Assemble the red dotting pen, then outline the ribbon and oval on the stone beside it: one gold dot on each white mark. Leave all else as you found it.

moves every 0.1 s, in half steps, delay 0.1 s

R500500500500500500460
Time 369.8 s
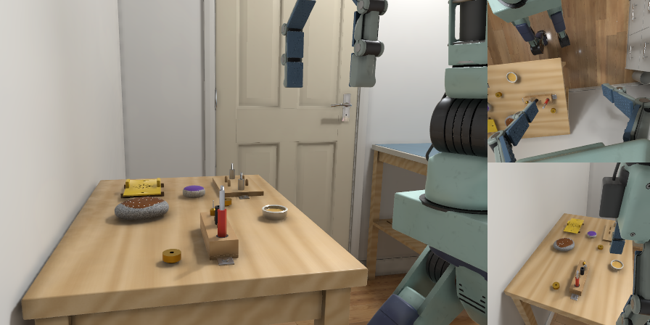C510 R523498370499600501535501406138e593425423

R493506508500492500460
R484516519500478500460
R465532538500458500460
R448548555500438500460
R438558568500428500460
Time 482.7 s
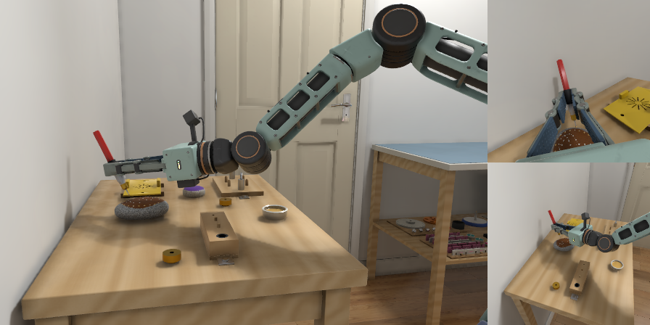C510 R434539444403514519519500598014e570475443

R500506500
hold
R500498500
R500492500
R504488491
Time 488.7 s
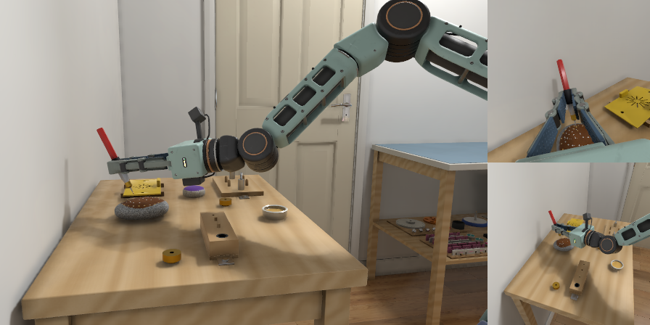C510 R438536442403514519519500598014e573471443

hold
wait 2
R506506502
R510512506
R509514506
R501512503
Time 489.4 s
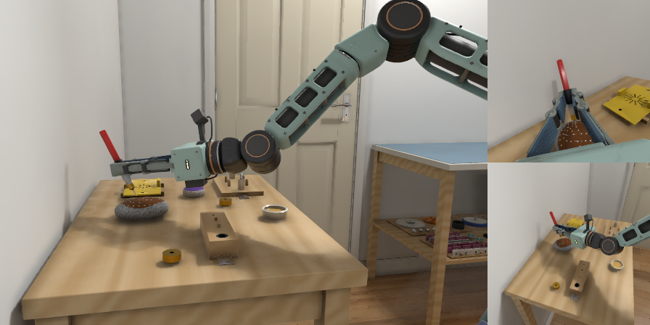C510 R439537442403514519519500598014e573471444

hold
hold
R500496500
R502492501
R510492502
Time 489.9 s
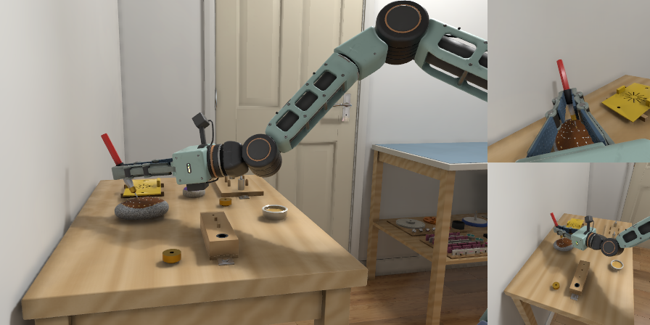C510 R440538443403514519519500598014e573471445

R516496504
R512504503
R504508501
R500508500e496502494
hold
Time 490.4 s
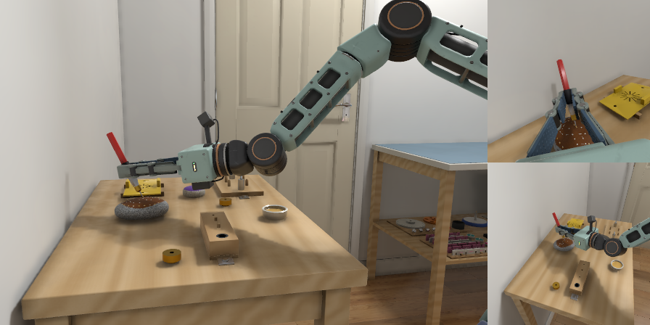C510 R442538443403514519519500598014e574470445

R500496500
R499492502
R503492510
R505498515
R504506512
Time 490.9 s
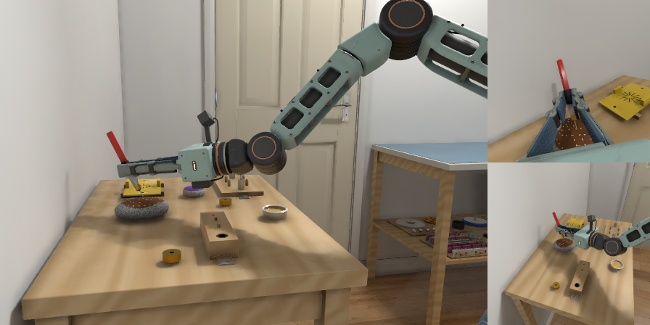C510 R442537444403514519519500598014e575469445

R502510505
R499508502
R500502500
R500496500
R504490500
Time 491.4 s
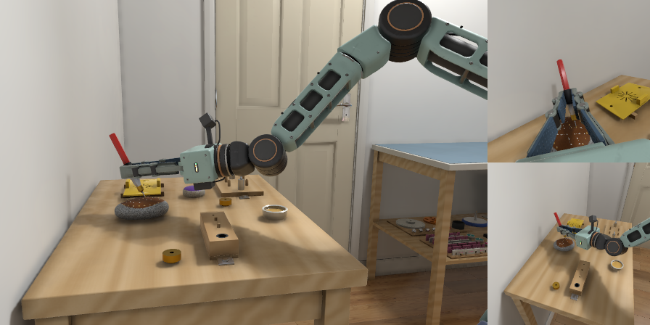C510 R443539446403514519519500598014e575470446

R519474497
R538460496499502497500
R564460496499504493500
R585468493497504490500
R597482494497504490500
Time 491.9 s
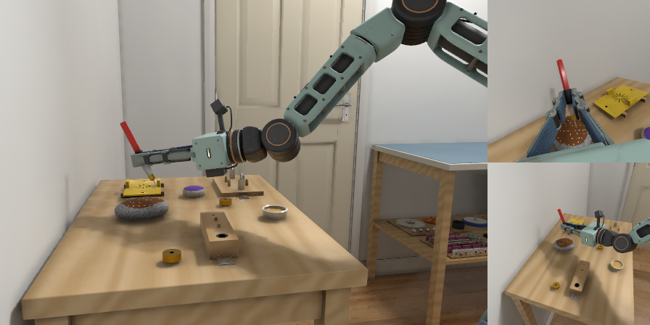C510 R453531445404518520521500598014e585456444

R601496495496504488500
R601502495496506488500
R602502493497506486500
R602504493497504486500
R601506495496504488500
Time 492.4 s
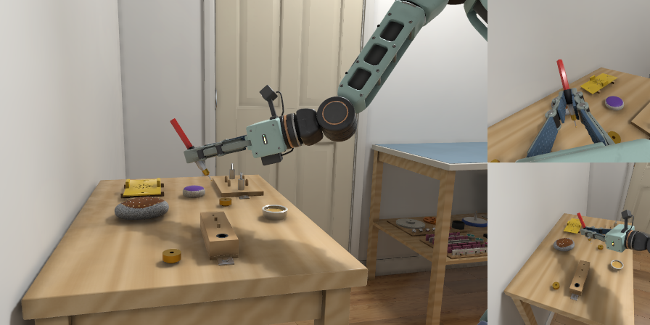C510 R481530443407529524525500597014e602440437

R599516495496506488500
R593530494498506488500
R574552493499502493500
R549568496
R525566497
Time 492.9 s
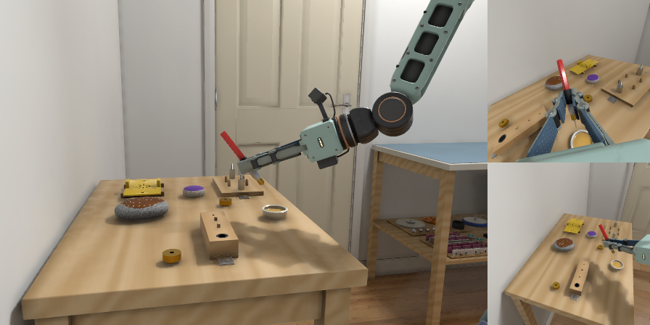C510 R503536441411537526528500596014e610435433

R508546497
R501524498
R499504502
R499482502
R496464500
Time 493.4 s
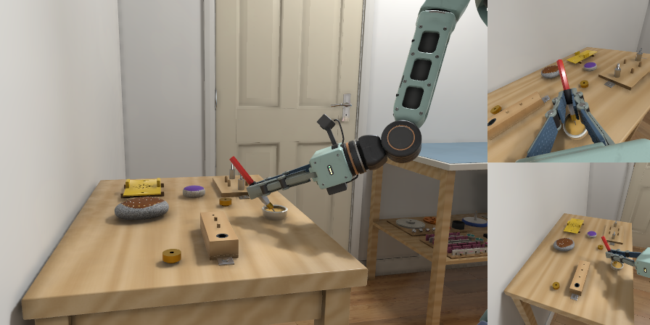C510 R506546441411537525527500596014e604440440

R480442503
R459428505
R434442508500498504500
R415464509503496510500
R400482512504496512500
